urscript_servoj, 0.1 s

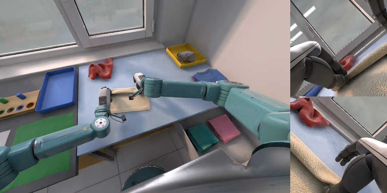R joints 64 36 -71 113 6 -76 78, 592 -121 745, 29 6 -96, 96 -6 28, 62, tips 15 6 124, 21 83 126, 4 84 126. L joints 67 26 -96 101 -38 -72 105, 605 39 738, 72 -13 -68, -68 8 -73, 0, tips 14 -37 125, 21 -51 126, 4 -49 125. Torso joints 162. Base. Head -20 54. Camera 203 -25 1203, 55 -20 -81, -34 -94 0
servoj([1.1127, 0.6289, -1.2432, 1.9700, 0.1053, -1.3259, 1.3668]) # right
rq_move(90) # right
set_thumb([0.015, 0.006, 0.124]) # right
set_index([0.021, 0.083, 0.126]) # right
set_middle([0.004, 0.084, 0.126]) # right
servoj([1.1751, 0.4553, -1.6805, 1.7625, -0.6549, -1.2595, 1.8283]) # left
rq_move(255) # left
set_thumb([0.014, -0.037, 0.125]) # left
set_index([0.021, -0.051, 0.126]) # left
set_middle([0.004, -0.049, 0.125]) # left
set_torso([0.162])
set_base([0.000, 0.000, 0.0000])
set_head([-0.3507, 0.9508])

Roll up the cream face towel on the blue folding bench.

servoj([1.1425, 0.6266, -1.1853, 1.9219, 0.2888, -1.2653, 1.3288]) # right
rq_move(95) # right
set_thumb([0.015, 0.009, 0.125]) # right
set_thumb([0.017, -0.058, 0.118]) # left
set_index([0.020, -0.038, 0.121]) # left
set_middle([0.005, -0.044, 0.122]) # left
